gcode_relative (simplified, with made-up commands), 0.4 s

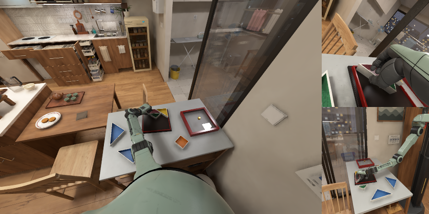R 764 279 44, 31 -18 -93, 85 -38 36, 15, tips 20 39 149, 30 72 150, 8 73 150, -13 48 78. Base. Camera 109 16 848, 68 14 -72, 20 -98 0

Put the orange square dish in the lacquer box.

G91 G1 X-4.3 Y-7.3 Z29.2 A0.0 B-0.1 C1.6 S14.9
M100 (ring) 0.0 0.1 0.9
